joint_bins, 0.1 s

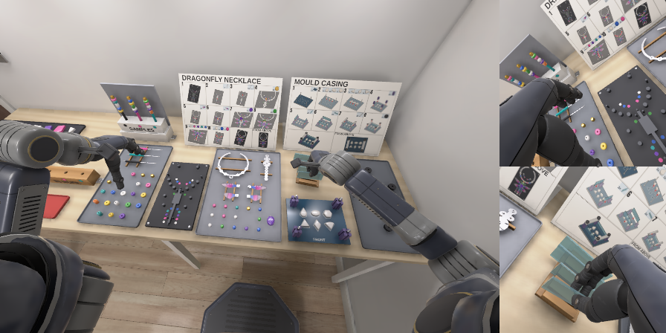R joints 52 52 -90 98 20 -68 52, 542 -181 83, 7 -1 -100, 100 -5 7, 0, tips 15 39 124, 24 54 125, 7 54 125, -9 40 58, -21 41 52. L joints 89 54 -61 119 58 -92 9, 404 369 229, 0 0 -100, -100 0 0, 96, tips 15 12 123, 21 -106 124, 4 -106 125, -13 -107 122, -28 -104 102. Torso joints 659. Base. Camera 108 8 663, 60 5 -80, 9 -100 0

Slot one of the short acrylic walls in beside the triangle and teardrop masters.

137 137 124 136 149 138 106 0 128 128 128 128 128 128 128 128 128 127 129 127 128 128 128 127 129 129 128 129 128 128 255 128 128 128 128 128 128 128 128 128 128 128 128 128 128 128 127 128 128 128
